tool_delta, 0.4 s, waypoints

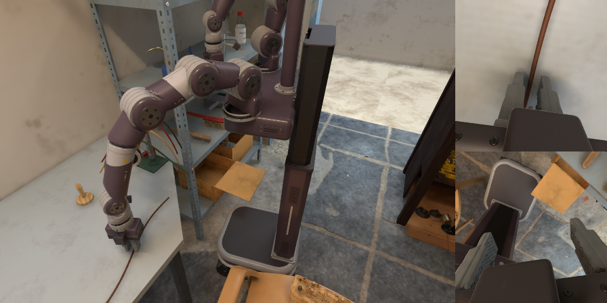R -61 460 1058, 0 100 0, -29 0 96, 94. L -332 777 494, 0 100 0, -100 0 9, 20. Base. Camera 1599, -2 62 78, 100 3 0

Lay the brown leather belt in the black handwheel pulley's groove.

R500500500500500500500 L499500509500500500500 B500500500
